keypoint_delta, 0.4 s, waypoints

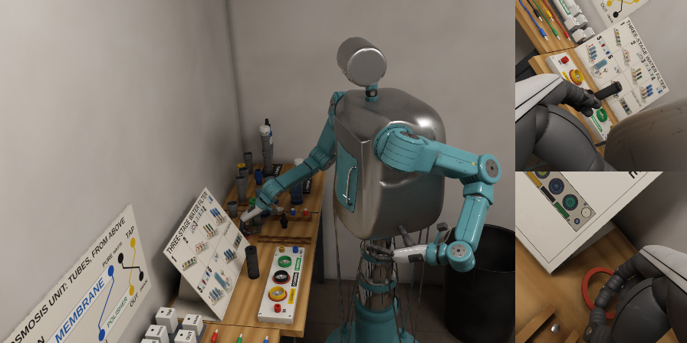R -118 1007 1539, 0 100 -1, -100 0 3, 0, tips 18 36 107, 20 52 108, 6 44 66. L 325 799 1146, -39 -3 92, 87 -34 35, 96, tips 15 12 123, 21 -106 124, 4 -106 125. Base. Camera 1017, -4 42 91, 100 9 0

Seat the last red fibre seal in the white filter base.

R530458487503499500494499499t501502499i500497498m500500501 Lt500500500
